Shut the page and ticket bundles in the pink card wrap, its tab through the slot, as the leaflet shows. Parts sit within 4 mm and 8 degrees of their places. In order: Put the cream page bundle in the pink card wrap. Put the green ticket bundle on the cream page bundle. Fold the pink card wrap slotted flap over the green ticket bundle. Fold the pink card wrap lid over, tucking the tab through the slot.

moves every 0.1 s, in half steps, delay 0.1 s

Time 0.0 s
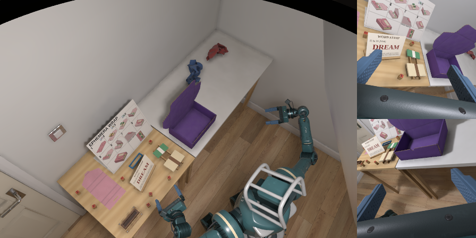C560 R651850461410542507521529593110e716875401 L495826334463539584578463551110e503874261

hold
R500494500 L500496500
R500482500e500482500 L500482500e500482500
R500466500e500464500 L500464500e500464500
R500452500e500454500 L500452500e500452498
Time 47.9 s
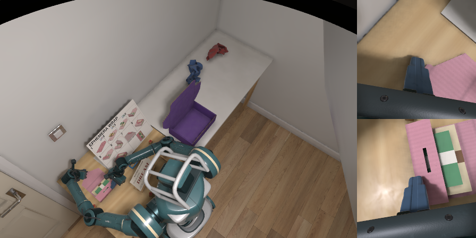C560 R406906361463582456422499562000e494862417 L355915393509586550599500483000e399857311

hold
L499510496
L500508494
L502506491
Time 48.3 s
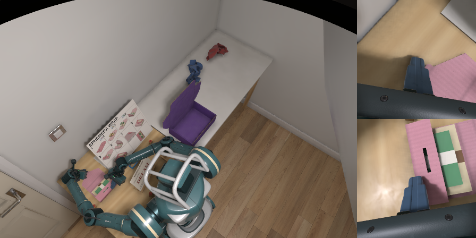C560 R406906361464582456422499562000e494863417 L355915393509586550599500483000e399857310

L504506491
L502506493
hold
hold
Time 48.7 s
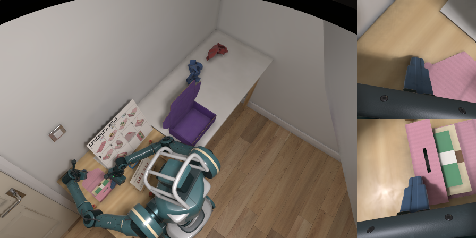C560 R406906361464582455422499562000e494862418 L355915392508587549599500483000e398857308

L501506496
R502522501 L501504496
L501496496
L501488496
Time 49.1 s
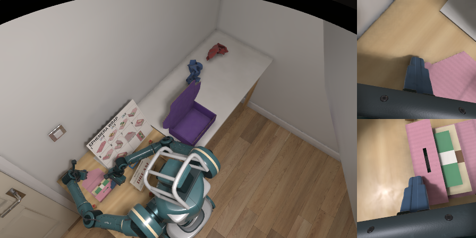C560 R406906361464582455422499562000e494862418 L355915392508586550599500483000e398858308

L501478496
L503472495
L507472494
L509474494
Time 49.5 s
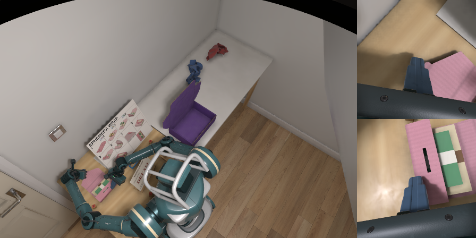C560 R406906361464582455422499562000e494863418 L356910391508587549599500483000e397856306

L510478491
L510484491
L507502494
L501520498
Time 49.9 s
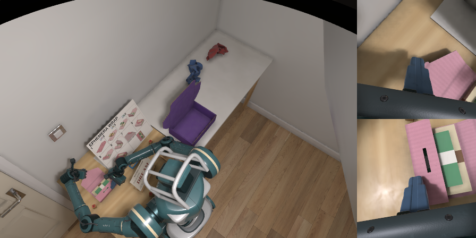C560 R406906361464582455422499562000e494863418 L358905390508587549599500483000e396855302

L497528503
L495530503
L498530500
L500526500
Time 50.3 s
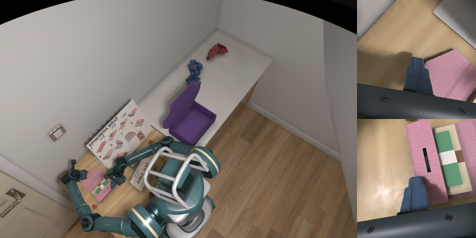C560 R406906361464582455422499562000e494863418 L357911390509587549599500483000e397856304

L501516498
L503510497
L505510497
L503510497
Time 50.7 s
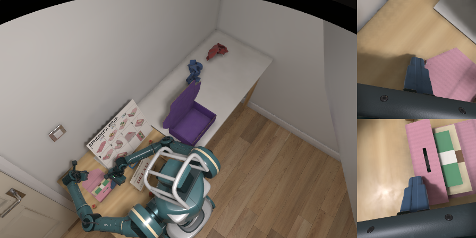C560 R406906361464582455422499562000e494863418 L358913390509587549599500483000e398857304

L503512497
L501514498
L500512498
hold
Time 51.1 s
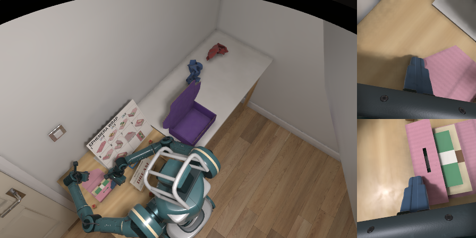C560 R406906361464582455422499562000e494863418 L359915389509587549599500483000e398858303

hold
hold
L494498501
L491492504
L486486510
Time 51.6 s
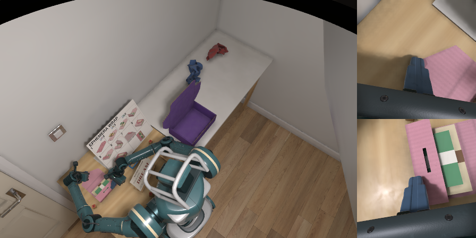C560 R406906361464582455422499562000e494863418 L358914389509587549599500483000e398858303

L484486508
L475490490
L467496467
L468502446
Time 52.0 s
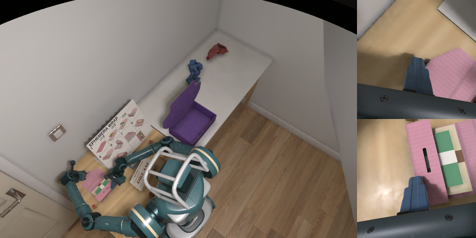C560 R406906361464582455422499562000e494863418 L355912390509587549599500483000e397856305

L475506434
L484508438
L491508455
L496506476
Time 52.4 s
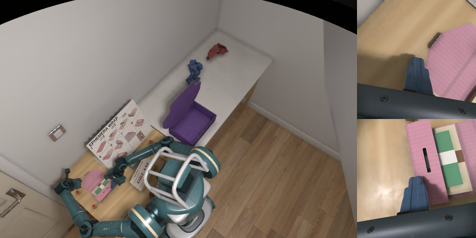C560 R406906361464582455422499562000e494863418 L350912376509587549599500483000e397856296

hold
hold
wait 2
R502524501 L502512500
R502526501 L505522497
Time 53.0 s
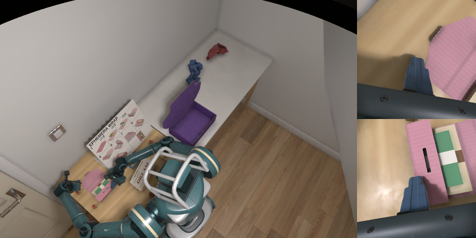C560 R406906361464582455422499562000e494863418 L350913374509587549599500483000e397856294

R502526501 L510520498
R502528501 L508510498
L508506498
L510506498
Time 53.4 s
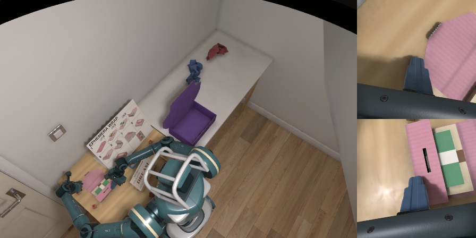C560 R407906361464582455422499562000e494863418 L352915373508587549599500483000e397857292

hold
hold
hold
hold
R498526507 L506504500
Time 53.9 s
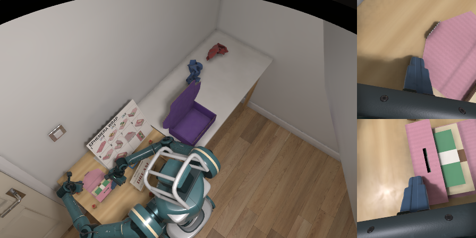C560 R407906361464582455421499562000e494863418 L352915373508587549599501483000e397857291

L506496500
R498526507 L506486500
L506480500
R499528504 L508478498
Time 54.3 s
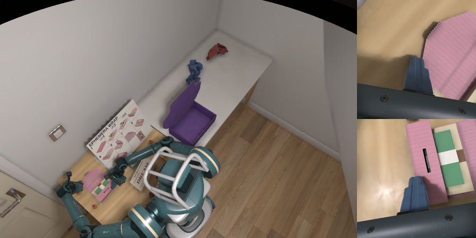C560 R407906361464582455421499562000e494863418 L352914373507587549599501484000e397857290

L508476498
L509478496
L513476495
L515474492
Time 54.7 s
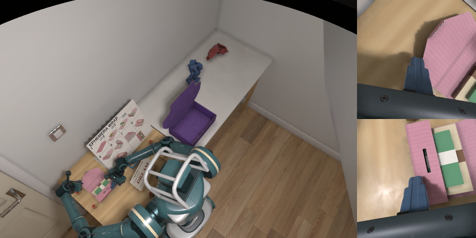C560 R406906361464582455421499562000e494863417 L353908372508587549599501483000e396855288

L518478489
L521486486
L523498486
L524512488
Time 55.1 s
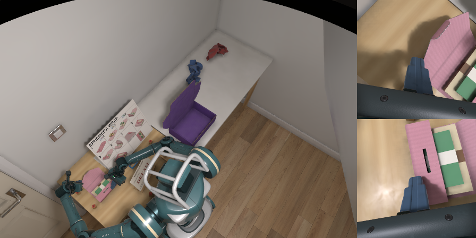C560 R406906361464582455421499562000e494863417 L356903370508587549599501483000e396853282

L514516490
L510522491
L511524493
L509520496
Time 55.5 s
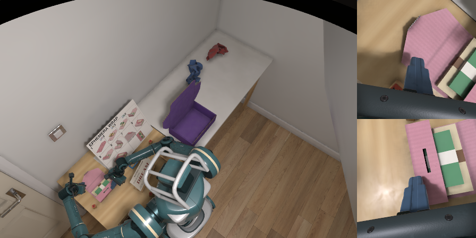C560 R406906361464582455421499562000e494863417 L361905368509587549599500483000e397853279

L509512494
L508502492
L509490494
L509480494
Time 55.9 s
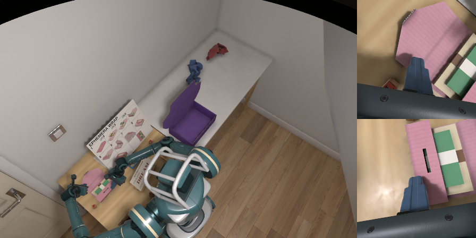C560 R406906361464582455421499562000e494863417 L363907366509587549599500483000e398853276

L512478491
L517482485
R499524504 L522490482
R497518505 L526496479
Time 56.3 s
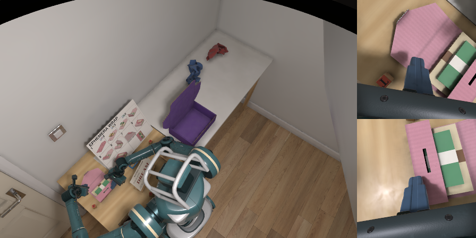C560 R406906361464582455421499562000e494863417 L367903364509587549599500483000e398851272

R498514507 L528502479
R497512505 L528508479
L526512479
R499512504 L524514482
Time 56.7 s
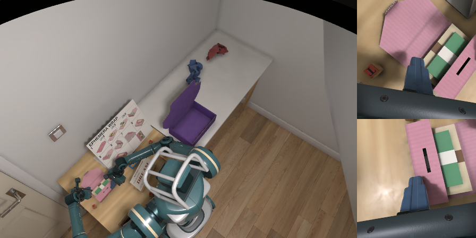C560 R406906361464582455422499562000e494862417 L373903359509587549599500483000e400848265

L514512488
hold
L500502500
hold
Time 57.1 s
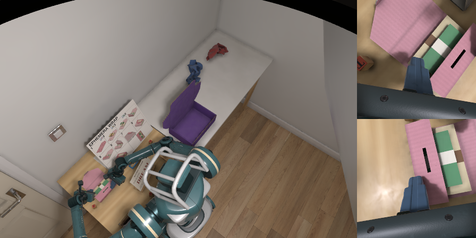C560 R406906361464582455422499562000e494862417 L376904356509587549599500483000e401847262

L497502503
L479502514
L459502527
L436504543502500500500
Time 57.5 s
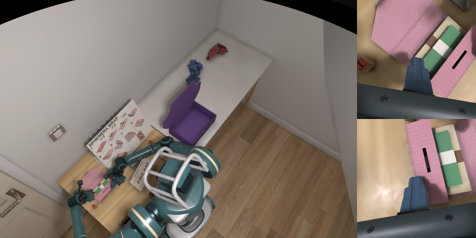C560 R406906361464582456422499562000e494862417 L374904358509587549599500483000e401848263

L421506555
R503516503 L416514558
R502522501 L422522552
R504526501 L441524537
